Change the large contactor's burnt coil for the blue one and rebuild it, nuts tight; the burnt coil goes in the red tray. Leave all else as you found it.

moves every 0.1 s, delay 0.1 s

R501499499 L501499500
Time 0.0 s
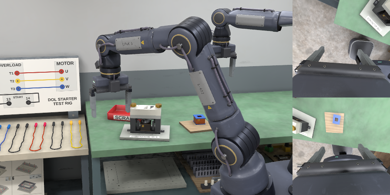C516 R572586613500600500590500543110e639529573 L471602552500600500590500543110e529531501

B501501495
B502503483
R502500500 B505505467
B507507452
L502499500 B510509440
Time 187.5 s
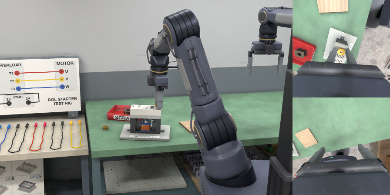C516 R622585631500600500600500502110e659527562 L513613605500600500538500407032e526528532

L500499499500444500500
L500499499500444500500
L501499499500443500500
L501499499500442500500
L501500499500443500500
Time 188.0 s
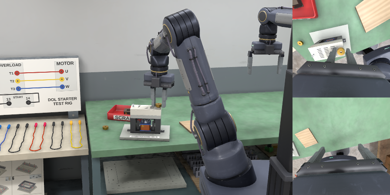C516 R622585631500600500600500503110e659527562 L513612605500600500599500485032e526528532

L500500499500444500500
L500499499500444500500
L501499499501443500500
L501499499501443500500
L501499499500443500500
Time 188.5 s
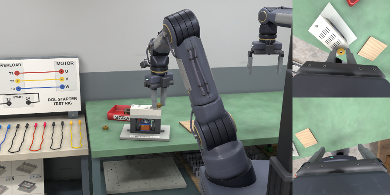C516 R622585631500600500600500503110e659527562 L513613605500600500565500576032e526528532

L501499499500443500500
L501499499500444500500
L500499499500444500500
L500499499500443500500
L501499499500443500500
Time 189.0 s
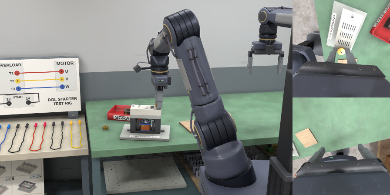C516 R622585631500600500600500503110e659527562 L513612605500600500468500595032e526528532

L501499499500443500500
L501499499501443500500
L500500499501443500500
L500500499500446500468
L501499499500462500500
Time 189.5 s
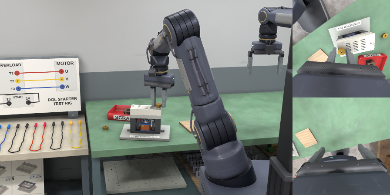C516 R622585631500600500600500503110e659527562 L513613605500600500405500532032e526528532

L501499499500481500500
L501499499500492500500
hold
hold
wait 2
L501499499500523500500
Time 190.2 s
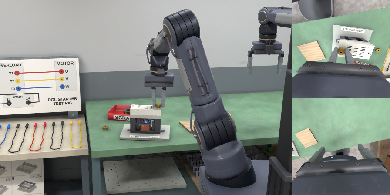C516 R622585631500600500600500503110e659527562 L513613605500600500400500505024e526528532

L501499499500546500500
L501499499500556500500
L501499499500556500500
L501499499500556500500
L501499499500556500500
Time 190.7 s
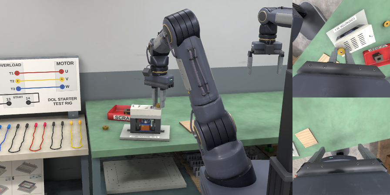C516 R622585631500600500600500502110e659527562 L513613605500600500429500570024e526528532

L501499499500558500500
L501499499500557500500
L501499499500556500500
L501499499500557500500
L501499499500556500500
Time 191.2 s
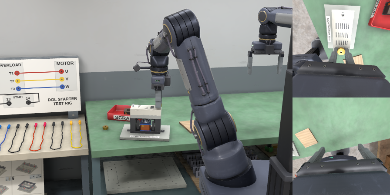C516 R622585631500600500600500503110e659527562 L513613605500600500523500597024e526528532

L501499499500558500500
L501499499500557500500
L501499500500556500500
L501499500500556500500
L501499500500557500500
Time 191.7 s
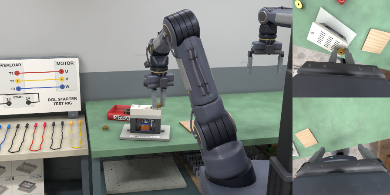C516 R622585631500600500600500503110e659527562 L513613605500600500595500531024e526528532

L501499500501557500500
L501499500501558500500
L501499500500557500500
L502499500501557500500
L502499499501557500500
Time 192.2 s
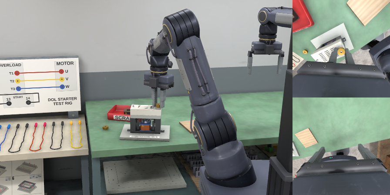C516 R622585631500600500600500503110e659527562 L513613605500600500575500434024e526528532

L502499499500558500500
L502499499500558500500
L502499499501556500500
L502499499500557500500
L502499499500558500500
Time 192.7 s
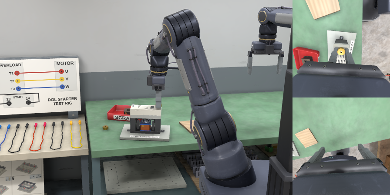C516 R622585631500600500600500502110e659527562 L513613605500600500483500401024e526528532

L502499499500556500500
L502499499500553500510
L502499499500538500508
hold
L502499499500485500500
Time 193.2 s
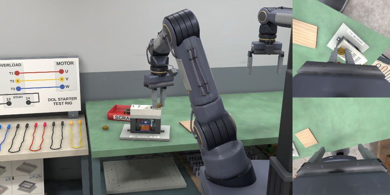C516 R622585631500600500600500503110e659527562 L513613605500600500410500457024e526528532

L501499499500458500500
L500499499500445500500
L500499499500443500500
L500499499500443500500
L501500499500443500500
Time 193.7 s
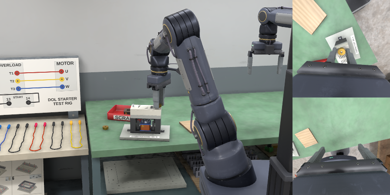C516 R622585631500600500600500502110e659527562 L513613605500600500467500406032e526528532

L501500499500444500500
L501499499500443500500
L500499499500443500500
L500499499500443500500
L501499499500443500500
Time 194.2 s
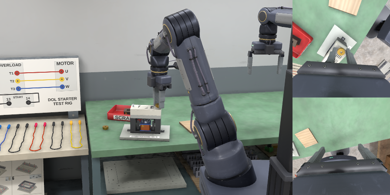C516 R622585631500600500600500503110e659527562 L513613605500600500555500417032e526528532

L501499499500442500500
L501499499500443500500
L501499499500444500500
L501499499500444500500
L500499499500443500500
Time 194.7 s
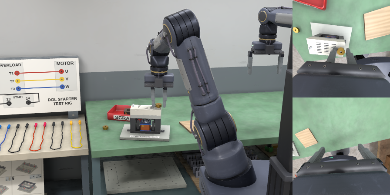C516 R622585631500600500600500503110e659527562 L513613605500600500599500514032e526528532

L500500499500443500500
L501500499500444500500
L501499499500444500500
L501499499500444500500
L500499499500442500500
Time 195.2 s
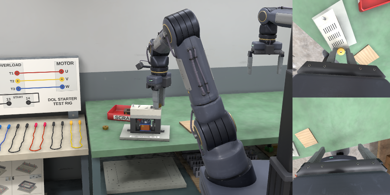C516 R622585631500600500600500503110e659527562 L513613605500600500548500588032e526528532

L501499499500442500500
L501499499500444500500
L501499499500443500500
L500499499500444500500
L500499499500443500500
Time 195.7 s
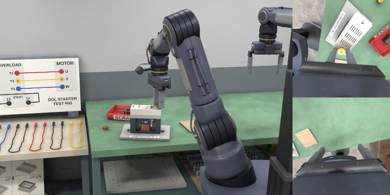C516 R622585631500600500600500502110e659527562 L513613605500600500449500586032e526528532

L501499499500443500500
L501500499500446501469
L501500499500462501500
L501499499501480500500
L500499499501492500500
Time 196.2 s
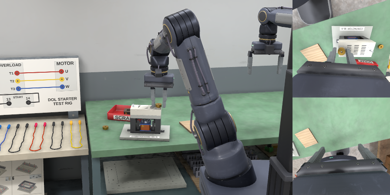C516 R622585631500600500600500503110e659527562 L513613605500600500400500509032e526528532

L500499499
hold
hold
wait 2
L501499499500515500500
L501500499500531500500
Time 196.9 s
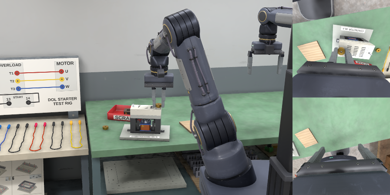C516 R622585631500600500600500503110e659527562 L513613605500600501400500507023e526528532

L501500499500538500500
L501500499500538500500
L501501499500538500500
L501501499500538500500
L501501499500538500500
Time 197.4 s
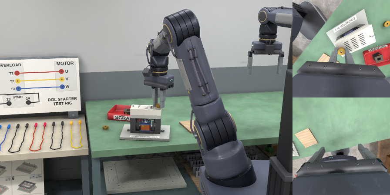C516 R622585631500600500600500503110e659527562 L513613605500600500426500568023e526528532

L501501499500539501500
L501501499500539501500
L501501499500538501500
L501501499500538501500
L501501499500539501500
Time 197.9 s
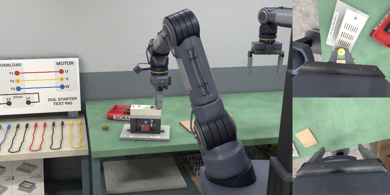C516 R622585631500600500600500503110e659527562 L513613605500600500493500600023e526528532

L501501499500539501500
L501501499500538501500
L501501499500538500500
L501501499500538500500
L501501500500539501500
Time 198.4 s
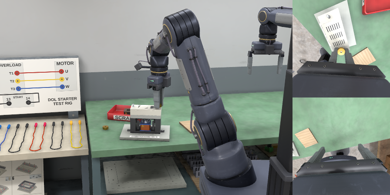C516 R622585631500600500600500503110e659527562 L513613605500600500559500581023e526528532

L501500500500539500500
L501500500500539500500
L501500500501538500500
L501500500501538500500
L501500500501538500500
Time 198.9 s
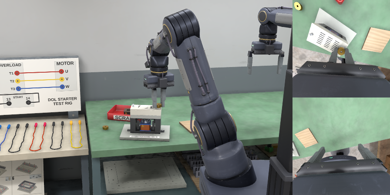C516 R622585631500600500600500503110e659527562 L513613605500600500595500530023e526528532

L501500500501538500500
L501500500501538500500
L501500500501538500500
L502500500501538500500
L502500500501538500500
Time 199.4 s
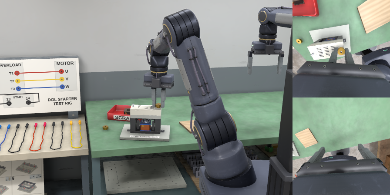C516 R622585631500600500600500503110e659527562 L513613605500600500593500462023e526528532

L502500500501538500500
L502500500501538500500
L502500500501538500500
L502500500501539500500
L502500500501539500500
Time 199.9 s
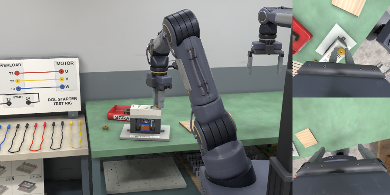C516 R622585631500600500600500503110e659527562 L513613605500600500542500409023e526528532

L502500500500539500500
L502500499500538500500
L502500499500538500500
L502500499500538500500
L502500499500539500500
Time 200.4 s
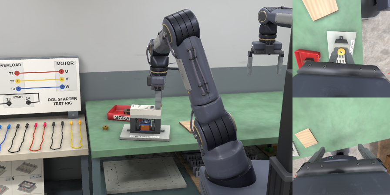C516 R622585631500600500600500502110e659527562 L513613605500600500480500402023e526528532

L502500499500538500500
L502500499500539500500
L502500499500538500500
L502500499500530500500
L501499499500491500500
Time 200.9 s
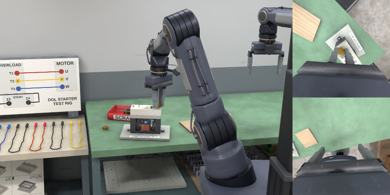C516 R622585631500600500600500503110e659527562 L513613605500600500425500434023e526528532

hold
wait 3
L501499499500499500516
hold
hold
hold
